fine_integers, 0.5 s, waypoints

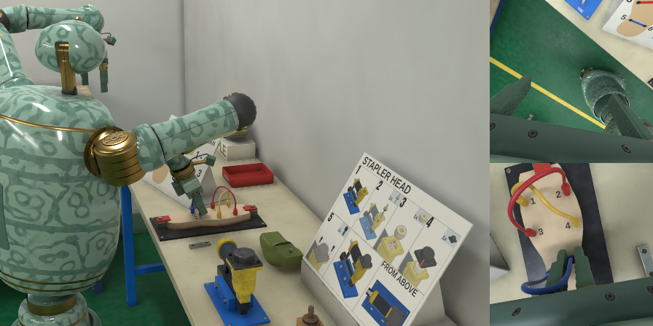R 442 -78 57, 36 -15 -92, -39 -92 0, 11. L 404 428 332, 0 0 -100, 0 -100 0, 110. Base. Camera -658 -1495 861, 62 70 -35, 75 -66 1
44214,-7796,5674,29418,-5966,6021,1090,40404,42760,33210,-31402,-8,31,11000,0,0,0

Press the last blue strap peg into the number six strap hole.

43432,-7635,6799,29013,-6032,7190,0,40408,42748,33210,-31404,-8,34,11000,-8,-14,2
